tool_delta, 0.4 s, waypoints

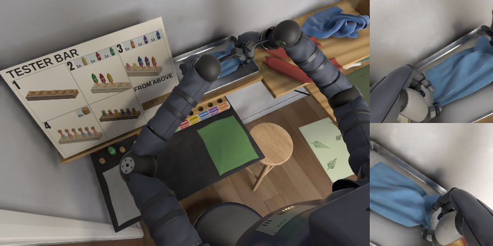R 203 678 585, -9 99 -4, -44 -1 90, 17, tips 15 24 125, 15 69 126, 6 44 74, -10 40 66, -21 39 60. L 49 679 501, 14 99 7, 44 0 -90, 16, tips 15 -25 125, 15 -68 125, 6 -43 74, -10 -40 66, -22 -39 59. Base. Camera 1085, 0 90 43, 100 0 0

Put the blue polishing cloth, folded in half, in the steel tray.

R498492507500500500499t500500500i500500500m500500499r500500500l500500500 L501507507t500500500i500500500m500500500r500500500l501500500 B500500500
